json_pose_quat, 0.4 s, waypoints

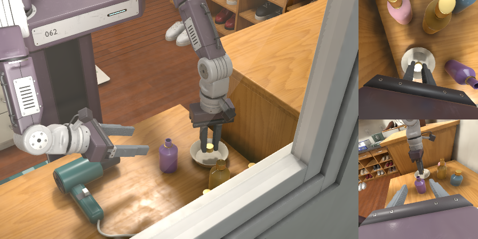R 503 -74 926, 10 89 -44, 99 -11 0, 70. L 548 134 825, 0 0 -100, -40 -92 0, 22. Camera 1204 -473 1666, -61 46 -64, 60 80 1
{"right": {"position": [0.503, -0.074, 0.926], "rotation": [0.355, -0.632, -0.565, -0.394], "gripper": 0.070}, "left": {"position": [0.548, 0.134, 0.825], "rotation": [0.001, -0.979, 0.202, 0.000], "gripper": 0.022}}

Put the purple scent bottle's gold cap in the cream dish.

{"right": {"position": [0.502, -0.075, 0.925], "rotation": [0.355, -0.629, -0.569, -0.393]}, "left": {"position": [0.548, 0.134, 0.819], "rotation": [0.001, -0.979, 0.203, -0.001], "gripper": 0.000}}
